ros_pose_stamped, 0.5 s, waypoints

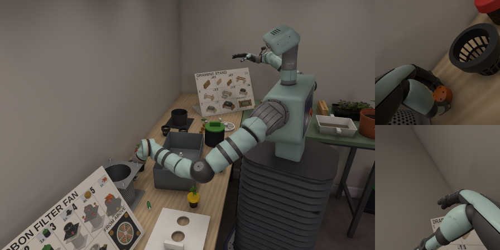R 442 -479 388, 62 77 -15, 78 -62 5, 81, tips 13 -10 103, 18 89 104, 3 90 105. L 590 437 15, -3 10 -99, -95 -31 0, 23, tips 13 -23 104, 20 -59 105, 5 -58 105. Base. Camera -148 1176 829, 44 -76 -47, -87 -50 -1
right_pose: {position: {x: 0.4424, y: -0.4792, z: 0.3882}, orientation: {x: -0.674, y: -0.345, z: -0.596, w: 0.268}}
right_gripper: {position: 0.0806}
right_thumb: {thumb_x: 0.0126, thumb_y: -0.0103, thumb_z: 0.1033}
right_index: {index_x: 0.0178, index_y: 0.0890, index_z: 0.1043}
right_middle: {middle_x: 0.0034, middle_y: 0.0896, middle_z: 0.1053}
left_pose: {position: {x: 0.5901, y: 0.4374, z: 0.0153}, orientation: {x: -0.808, y: 0.586, z: 0.044, w: 0.032}}
left_gripper: {position: 0.0229}
left_thumb: {thumb_x: 0.0130, thumb_y: -0.0231, thumb_z: 0.1039}
left_index: {index_x: 0.0201, index_y: -0.0591, index_z: 0.1051}
left_middle: {middle_x: 0.0052, middle_y: -0.0580, middle_z: 0.1048}
base: {forward: 0.0000, left: 0.0000, turn_left: 0.000}

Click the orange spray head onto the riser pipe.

right_pose: {position: {x: 0.4424, y: -0.4791, z: 0.3882}, orientation: {x: -0.674, y: -0.345, z: -0.596, w: 0.268}}
left_pose: {position: {x: 0.5737, y: 0.4159, z: 0.0630}, orientation: {x: -0.774, y: 0.631, z: 0.041, w: 0.035}}
left_gripper: {position: 0.0081}
left_thumb: {thumb_x: 0.0149, thumb_y: -0.0472, thumb_z: 0.0950}
left_index: {index_x: 0.0182, index_y: -0.0439, index_z: 0.1011}
left_middle: {middle_x: 0.0051, middle_y: -0.0451, middle_z: 0.0999}
base: {forward: -0.0001, left: 0.0000, turn_left: 0.000}
